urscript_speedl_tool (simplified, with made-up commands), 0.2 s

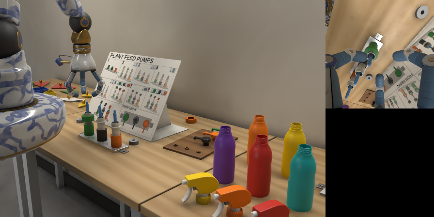R -279 286 1219, -1 100 1, 69 0 73, 53, tips 0 -34 135, 30 17 136, -30 17 136. Base. Camera 435, 0 27 96, 100 1 0

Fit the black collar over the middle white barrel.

speedl(in_tool([0.207, 0.031, 0.086, 0.01, -0.01, 0.07]), a=5)
rq_move(159)
set_thumb([0.000, -0.006, 0.005])
set_index([0.000, 0.000, 0.000])
set_middle([0.000, 0.000, 0.000])
set_base([0.000, 0.000, 0.00])
